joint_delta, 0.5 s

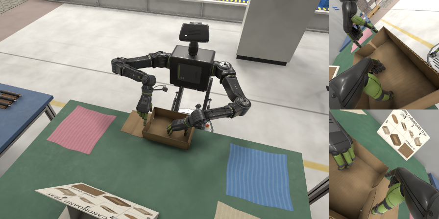R joints 104 45 -88 111 70 -82 66, 504 -149 81, 0 -1 -100, 100 4 0, 69, tips 17 -11 123, 15 103 125, 6 44 74, -10 40 66, -22 39 59. L joints 86 29 -76 80 108 -72 -42, 511 45 17, 0 0 -100, 0 100 0, 67, tips 15 -5 124, 21 -87 125, 4 -87 124, -13 -89 122, -27 -90 109. Torso joints 237. Base. Camera 1233 220 1014, -64 -23 -73, -32 95 -2

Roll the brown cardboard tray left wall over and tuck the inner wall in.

R514554527496555514389502t499499499i500502499m500500500r500500499l500500500 L490500493500494505496499t500498500i500500501m500500501r500500500l500499500 B500500500
